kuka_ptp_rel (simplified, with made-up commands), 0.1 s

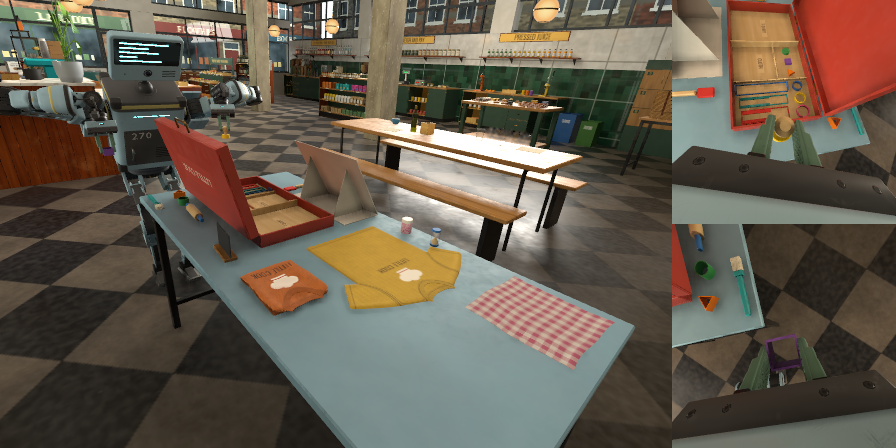R joints 150 65 -102 143 90 -85 78, 391 -247 213, 34 1 -94, 1 -100 0, 37. L joints 152 65 -102 129 -101 65 -131, 514 238 290, 64 -22 -74, -33 -94 0, 25. Torso joints 356. Base. Camera 2189 -445 588, -70 59 -41, 63 78 4

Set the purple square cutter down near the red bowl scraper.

R: PTP_REL {A1 0.00, A2 0.14, A3 -0.01, A4 0.03, A5 -0.01, A6 0.01, A7 -0.09}
R: GRIP(21.8)
L: PTP_REL {A1 0.03, A2 -0.09, A3 0.02, A4 0.03, A5 -0.01, A6 0.05, A7 0.10}
L: GRIP(11.0)
SET_base({forward 2.2, left 17.2, turn_left 0.00})
